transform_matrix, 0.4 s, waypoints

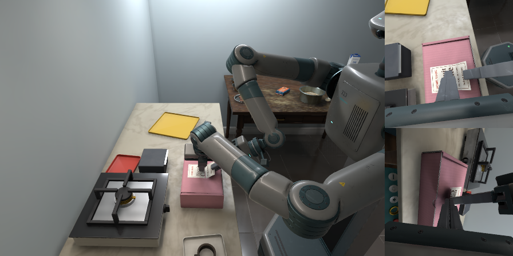R 622 8 97, 81 -10 -57, 57 -6 82, 0. L 675 -1 91, -2 -42 -91, -99 11 -3, 0. Base. Camera 754 683 740, -5 -83 -55, -100 7 -1
right matrix: 0.115 0.571 0.813 0.622 0.993 -0.060 -0.099 0.008 -0.007 0.818 -0.575 0.097; gripper: 0.000
left matrix: -0.113 -0.993 -0.023 0.675 -0.901 0.112 -0.419 -0.001 0.419 -0.026 -0.908 0.091; gripper: 0.000
base: 0.000 0.000 0.000

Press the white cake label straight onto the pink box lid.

right matrix: 0.115 0.572 0.812 0.622 0.993 -0.060 -0.099 0.009 -0.008 0.818 -0.575 0.097; gripper: 0.014
left matrix: -0.112 -0.993 -0.023 0.674 -0.901 0.112 -0.419 -0.001 0.419 -0.026 -0.908 0.088; gripper: 0.002
